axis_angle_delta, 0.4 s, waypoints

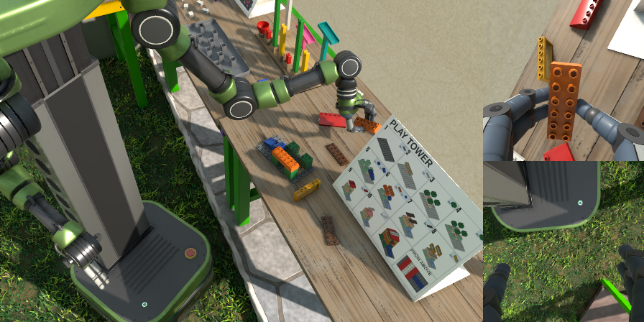R 72 -221 615, 0 0 -100, 100 0 0, 126, tips 0 -75 146, 12 74 147, -12 74 147. L 545 642 851, 48 36 -80, -6 -90 -43, 25, tips 0 20 144, 12 -22 146, -12 -22 146. Base. Camera 823 -417 1942, -37 50 -79, 80 60 0

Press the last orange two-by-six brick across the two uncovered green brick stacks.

right position: 0.0 0.0 0.0; index: 0.0 0.0 0.0; middle: 0.0 0.0 0.0
left position: -0.4 -0.5 0.3; rotation: 0.43 -0.05 -0.90 41.3; gripper: 1.1; thumb: 0.0 -2.7 -1.2; index: 0.0 2.6 -1.1; middle: 0.0 2.6 -1.1
base: 0.0 0.0 0.0
